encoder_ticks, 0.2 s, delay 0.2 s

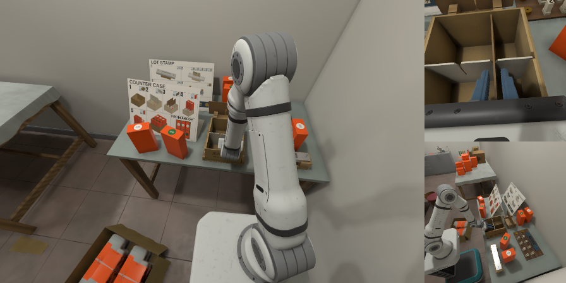R joints -21 35 141 26 -46 -3, 537 107 94, 77 -4 -64, -6 -100 0, 18. Torso joints 485. Base. Camera -1 156 750, 62 5 -78, 8 -100 0
1811,2441,3647,2344,1529,2017,18,485,0,0,2048

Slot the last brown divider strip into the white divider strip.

1828,2299,3616,2379,1698,1878,23,485,0,0,2048
